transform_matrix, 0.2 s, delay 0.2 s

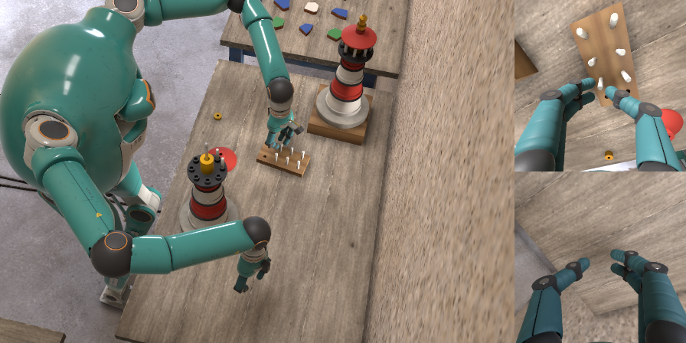R 530 -307 132, 0 0 -100, 37 93 0, 30, tips 0 -24 145, 12 23 146, -12 23 147. L 503 195 57, 6 3 -100, -50 -86 -6, 14, tips 0 16 145, 12 -15 147, -12 -15 146. Base. Camera 633 -941 1504, -10 57 -82, 97 23 4
right matrix: -0.929 0.370 0.001 0.530 0.370 0.929 -0.004 -0.307 -0.003 -0.003 -1.000 0.132; gripper: 0.030; thumb: 0.000 -0.024 0.145; index: 0.012 0.023 0.146; middle: -0.012 0.023 0.147
left matrix: 0.863 -0.502 0.062 0.503 -0.504 -0.863 0.033 0.195 0.037 -0.059 -0.998 0.057; gripper: 0.014; thumb: 0.000 0.016 0.145; index: 0.012 -0.015 0.147; middle: -0.012 -0.015 0.146
base: 0.000 0.000 0.000

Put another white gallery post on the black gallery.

right matrix: -0.929 0.370 0.002 0.530 0.370 0.929 -0.004 -0.307 -0.003 -0.003 -1.000 0.133; gripper: 0.029
left matrix: 0.863 -0.502 0.063 0.503 -0.504 -0.863 0.032 0.195 0.038 -0.060 -0.998 0.053; gripper: 0.010; thumb: 0.000 0.013 0.146; index: 0.012 -0.011 0.147; middle: -0.012 -0.012 0.147
